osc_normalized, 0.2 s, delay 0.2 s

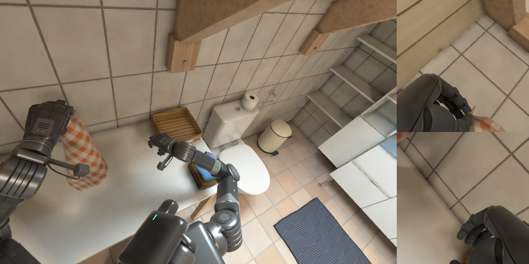R 484 -168 193, 27 1 -96, 90 34 26, 32, tips 15 23 124, 21 71 126, 4 71 125, -13 72 122, -28 74 109. L 496 114 511, 72 -21 -66, -55 41 -73, 0, tips 15 -42 123, 21 -56 125, 4 -54 125, -13 -51 122, -27 -52 109. Base. Camera 32 69 994, 45 -46 -76, -48 -85 23

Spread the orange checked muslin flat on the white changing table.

[0.000, 0.000, 0.000, 0.000, 0.000, 0.000, 0.33, 0.000, 0.000, 0.000, 0.000, 0.000, 0.000, 0.000, 0.000, 0.000, 0.000, 0.000, 0.000, 0.000, 0.000, 0.000, 0.000, 0.000, 0.000, 0.000, 0.000, 0.000, 0.99, 0.000, 0.000, 0.000, 0.000, 0.000, 0.000, 0.000, 0.000, 0.000, 0.000, 0.000, 0.000, 0.000, 0.000, 0.000, 0.000, 0.000, 0.000]
